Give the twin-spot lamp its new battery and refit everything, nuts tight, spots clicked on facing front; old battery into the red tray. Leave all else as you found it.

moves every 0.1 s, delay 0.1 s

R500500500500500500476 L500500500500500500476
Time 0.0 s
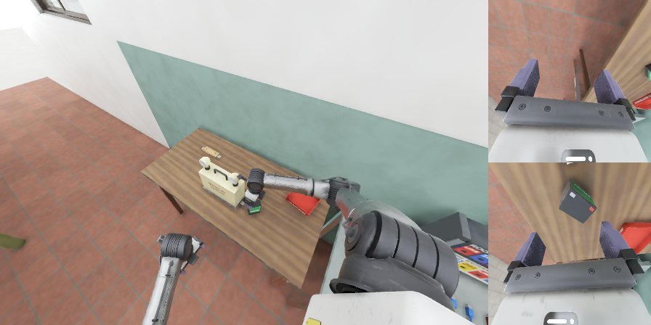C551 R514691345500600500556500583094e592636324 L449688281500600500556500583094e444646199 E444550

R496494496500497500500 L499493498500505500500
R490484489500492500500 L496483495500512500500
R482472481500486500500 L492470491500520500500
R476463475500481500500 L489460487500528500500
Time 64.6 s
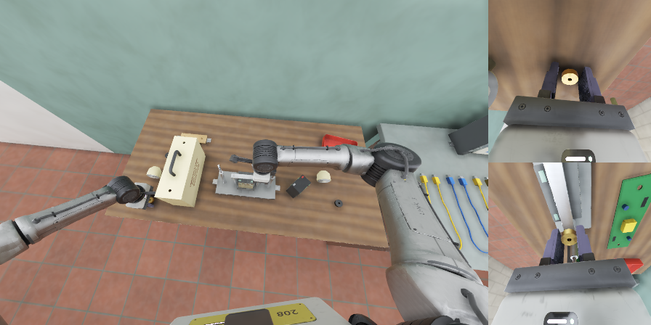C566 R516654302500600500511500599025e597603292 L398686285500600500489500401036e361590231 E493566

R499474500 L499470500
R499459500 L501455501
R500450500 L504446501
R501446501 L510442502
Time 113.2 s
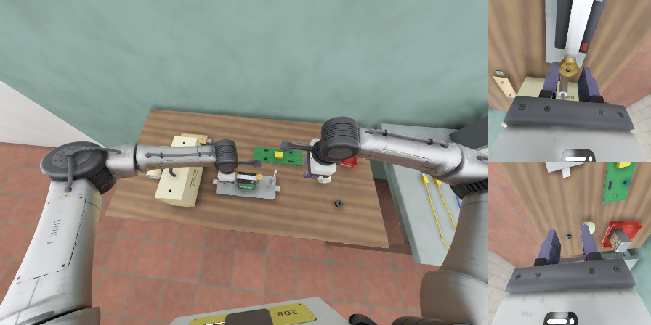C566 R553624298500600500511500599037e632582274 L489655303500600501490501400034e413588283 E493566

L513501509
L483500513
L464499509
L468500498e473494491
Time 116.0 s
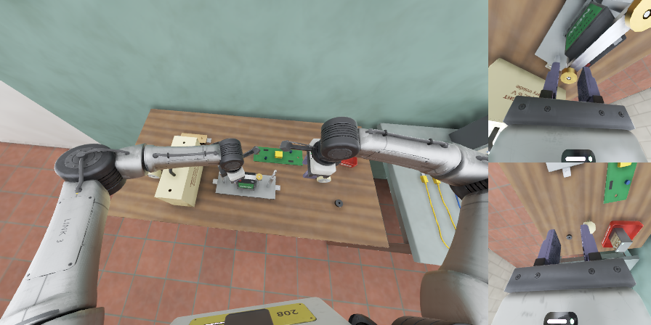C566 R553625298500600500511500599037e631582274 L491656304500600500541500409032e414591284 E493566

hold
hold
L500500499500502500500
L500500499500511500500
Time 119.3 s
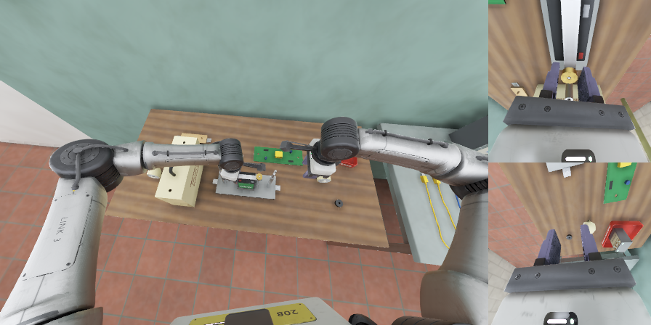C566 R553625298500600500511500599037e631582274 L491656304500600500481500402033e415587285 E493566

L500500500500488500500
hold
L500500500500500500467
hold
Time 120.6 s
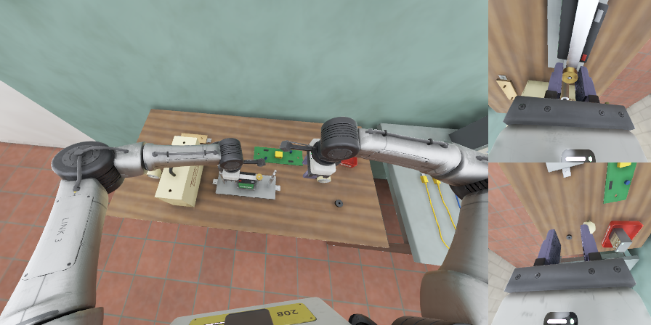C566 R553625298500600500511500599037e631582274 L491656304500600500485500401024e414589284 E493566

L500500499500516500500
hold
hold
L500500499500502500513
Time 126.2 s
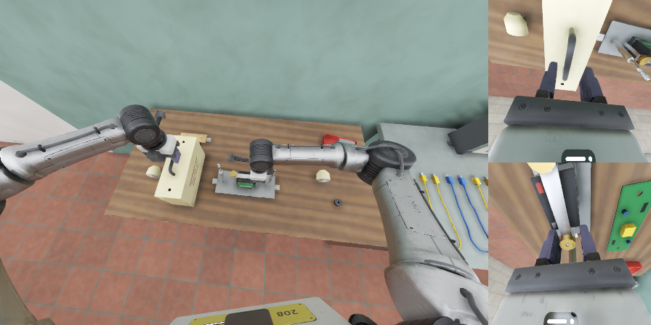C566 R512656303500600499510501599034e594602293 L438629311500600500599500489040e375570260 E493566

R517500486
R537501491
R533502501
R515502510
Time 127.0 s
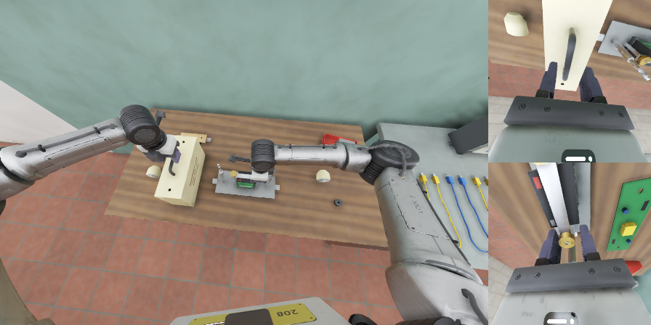C566 R514656303501600499510501599034e595602293 L438629311500600500599500489040e375570260 E493566

R508499495501486500500
R505501496500473500500
R500500499500466500500
R499499501500467500500
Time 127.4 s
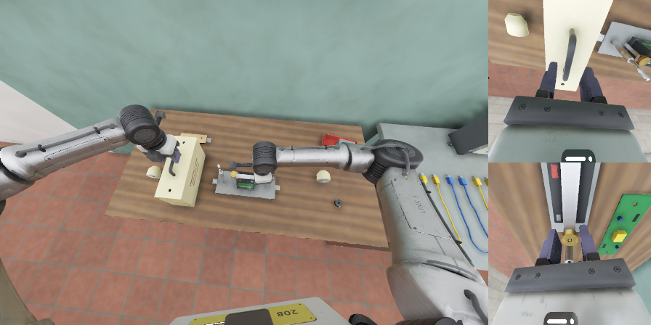C566 R516656302500600500484500599034e597600293 L438629311500600500599500489040e375570260 E493566

R500499500500479500500
hold
hold
R499500500500500500467
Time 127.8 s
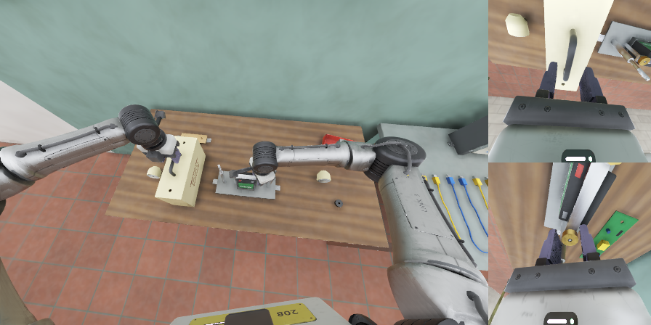C566 R516656302500600500459500591034e597599294 L438629311500600500599500489040e375570260 E493566

hold
hold
hold
hold
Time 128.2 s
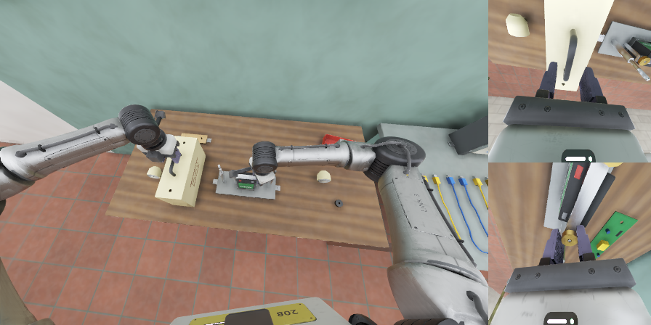C566 R516656302500600500459500591025e597599294 L438629311500600500599500489040e375570260 E493566

hold
R501500500500502500500
R501500500500511500500e501499500
R500500500500520500500
R500500500500525500500
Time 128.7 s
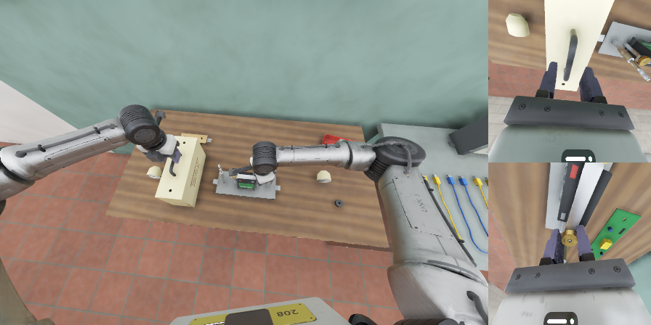C566 R516656302500600500469500595025e597598294 L438629311500600500599500489040e375570260 E493566

R500500500500526500500
R500500500500526500500
R501500500500524500500
R501500500500515500500
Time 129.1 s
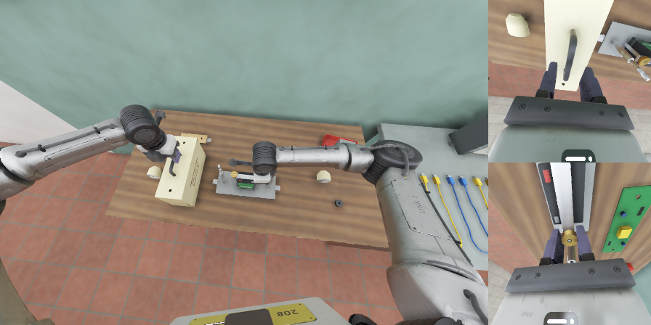C566 R516656302500600500505500600025e597601293 L438629311500600500599500489040e375570260 E493566

hold
hold
R500500500500512500500
R500500500500524500500
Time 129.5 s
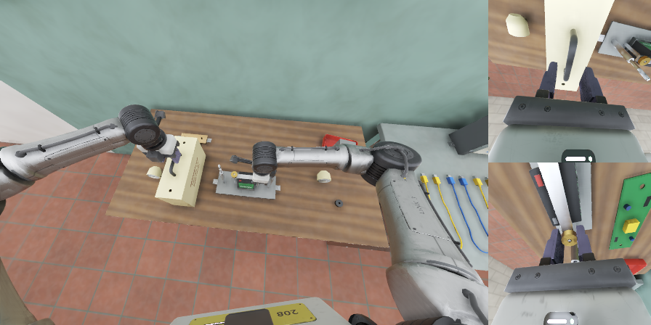C566 R516656302500600500514500599025e597602292 L438629311500600500599500489040e375570260 E493566

R500500500500530500500
R501500500500530500500
R501500500500529500500e501504498
R501500500500527500500
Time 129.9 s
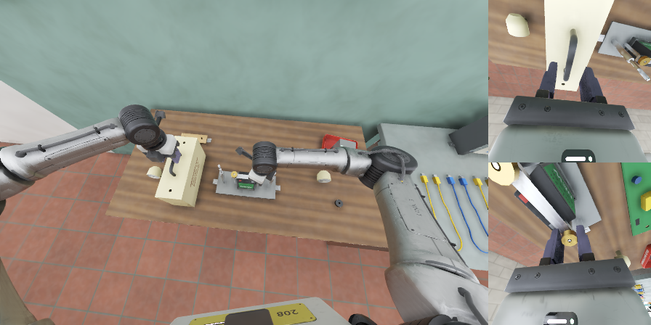C566 R516656302500600500554500584025e597605291 L438629311500600500599500489040e375570260 E493566

R501500500500518500500
hold
hold
R501500500500501500510
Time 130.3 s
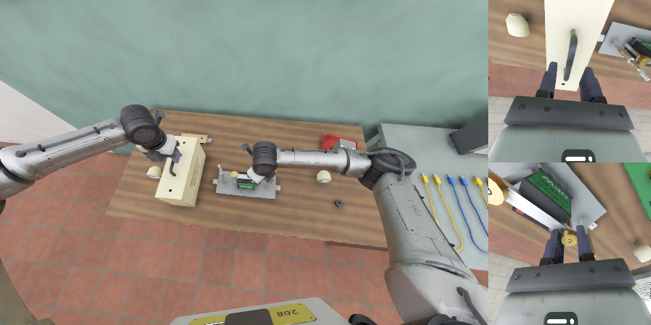C566 R516656302500600500571500571025e597606290 L438629311500600500599500489040e375570260 E493566

R501500500500501500509
hold
hold
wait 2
R499500500500496500500
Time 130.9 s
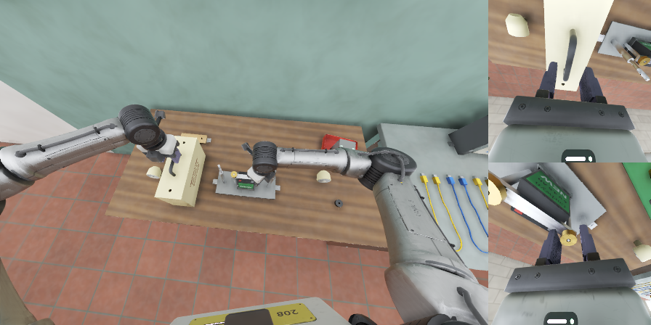C566 R517656302500600500571500570034e597606290 L438629311500600500599500489040e375570260 E493566

R499500500500478500500
R500500500500459500500
R500500501500449500500
R500500501500450500500
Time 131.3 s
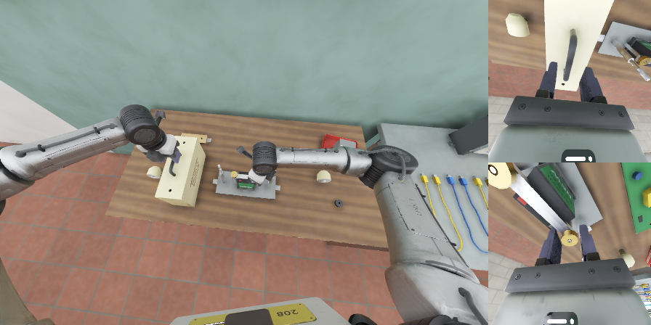C566 R516656302500600500546500589034e597604291 L438629311500600500599500489040e375570260 E493566

R500500500500469500500
R500499500500489500500
R500500499
R500500500500500500467
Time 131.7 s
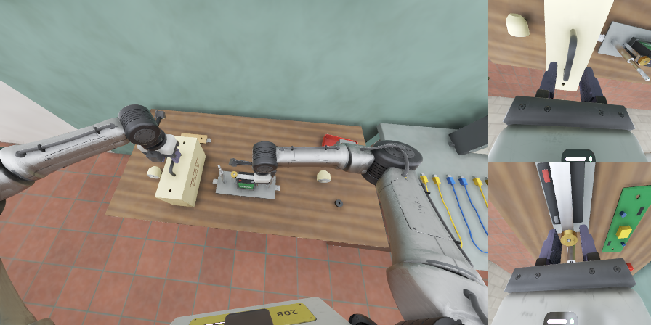C566 R516656302500600500500500600034e597601293 L438629311500600500599500489040e375570260 E493566

hold
R500500500
hold
hold
hold
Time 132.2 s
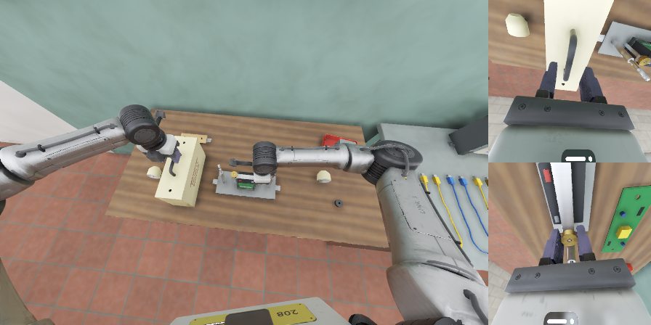C566 R516656302500600500500500600025e597601293 L438629311500600500599500489040e375570260 E493566

R500500500500502500500
R500500500500512500500
R500500500500523500500e500503499
R500500500500529500500
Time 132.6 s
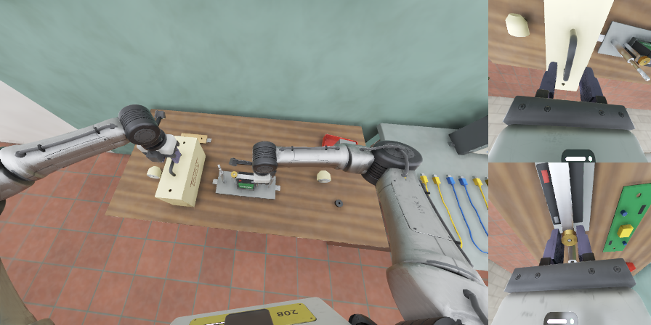C566 R516656302500600500507500600025e597602292 L438629311500600500599500489040e375570260 E493566

R500500500500530500500
R500500500500530500500
R500500500500528500500
R500500501500519500500
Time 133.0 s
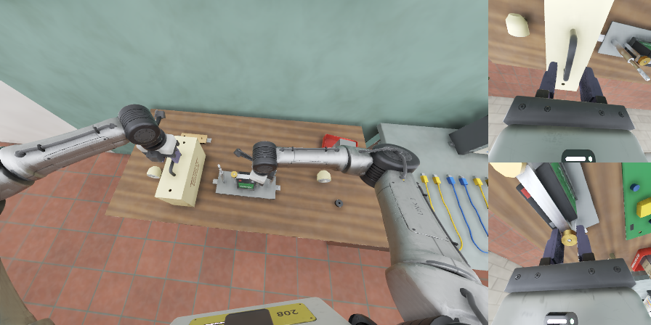C566 R516655302500600500546500589025e597604291 L438629311500600500599500489040e375570260 E493566

hold
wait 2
R500500501500501500512
hold
hold
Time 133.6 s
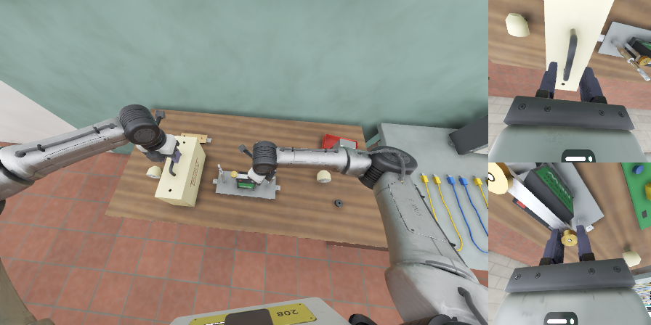C566 R516655302500600500560500580025e597605291 L438629311500600500599500489040e375570260 E493566

hold
hold
hold
R500493499
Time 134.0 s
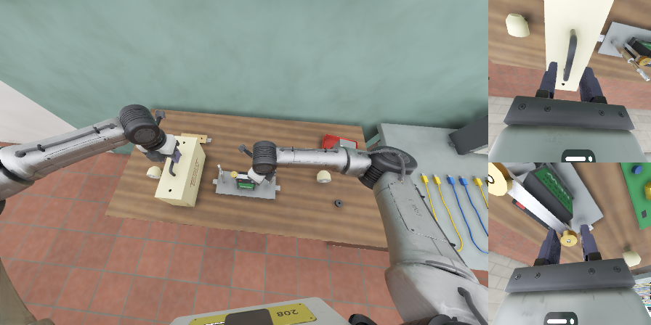C566 R516655302500600500560500580037e597605291 L438629311500600500599500489040e375570260 E493566

R500479499
R500462500
R500448501e502473510
R500442501500500500514e500469511
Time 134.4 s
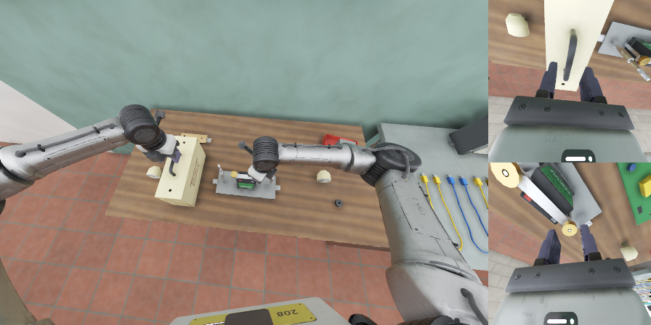C566 R516647302500600500560500580037e597602292 L438629311500600500599500489040e375570260 E493566

R501444501e498469510
R503458504500499500500
R508476511500498500500
R515497520499496500500
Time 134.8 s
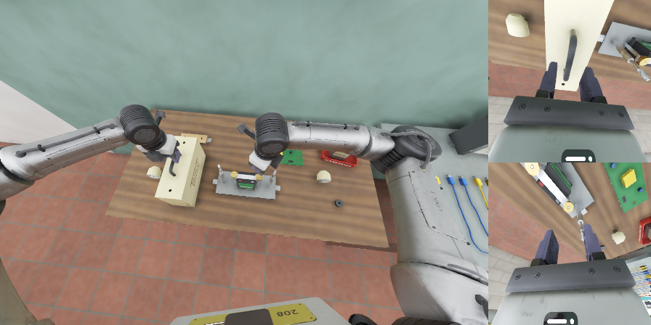C566 R517624303500600501560500580048e597589296 L438629311500600500599500489040e375570260 E493566

R522516530500492500500
R525531535500488500500
R527539537500485500500
R527543538500483500500
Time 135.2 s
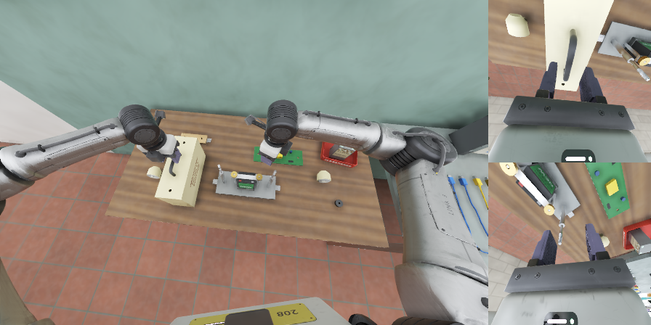C566 R525629314500600500551500586051e604590293 L438629311500600500599500489040e375570260 E493566

R527545537500483500500
R525547536501483500500
R524549534501483500500
R521551529501485500500
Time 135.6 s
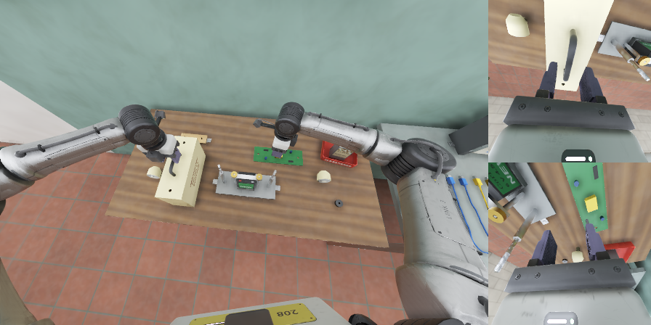C566 R536648330500600499528501596051e607596290 L438629311500600500599500489040e375570260 E493566

R517552524501489500500e491516499
R511548516501493500500
R505536508
R501523502
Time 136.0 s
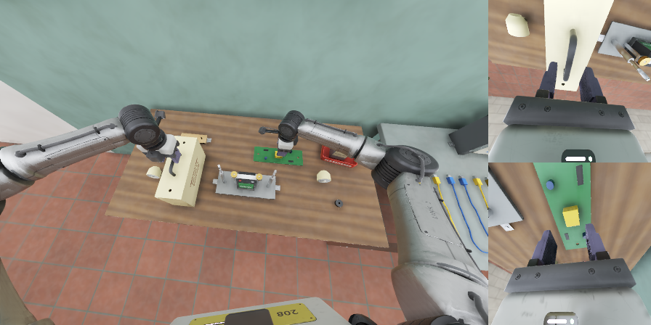C566 R544669340500600500511500599051e604602289 L438629311500600500599500489040e375570260 E493566

R499510500
R499502500500500500500
hold
hold
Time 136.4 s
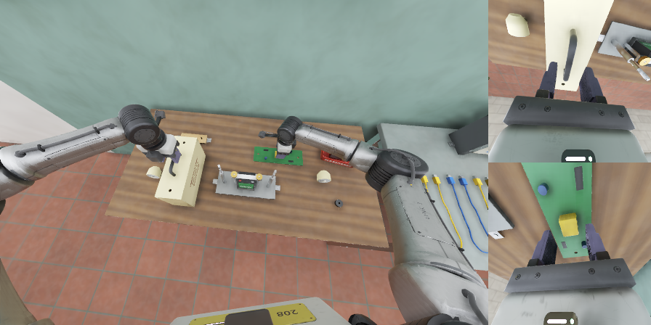C566 R544675341500600500511500599051e602605288 L438629311500600500599500489040e375570260 E493566

R500508500 L500508500
R500516500 L499515499
R500519499 L499517499
R500516499 L500515500
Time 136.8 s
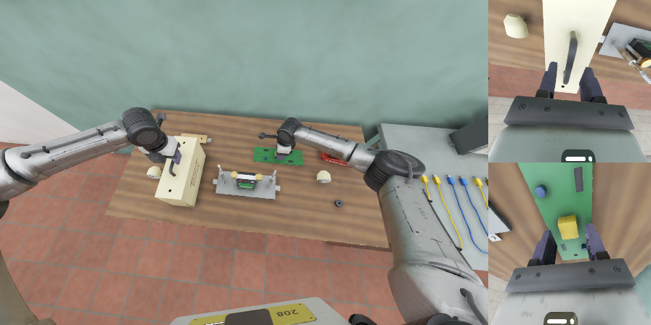C566 R544678341500600500511500599051e601607288 L438632311500600500599500489040e375571260 E493566

R500513500 L501513500
R500510500 L500510500
R499506500 L499506500
hold
